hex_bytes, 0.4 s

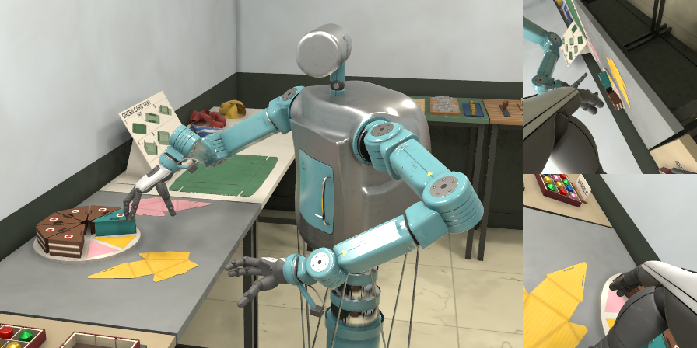R -302 671 1677, 0 100 -1, -95 -1 -32, 96, tips 15 -12 123, 21 104 125, 4 106 125. L -63 684 1283, -92 34 -18, 19 0 -98, 96, tips 15 28 114, 21 -121 115, 4 -121 116. Base. Camera 1598, 0 31 95, 100 0 0

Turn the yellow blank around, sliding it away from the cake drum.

94F941A547E57EAD6A000800800800800800800800800800800800800800800800000800800800800800800800800800800800800
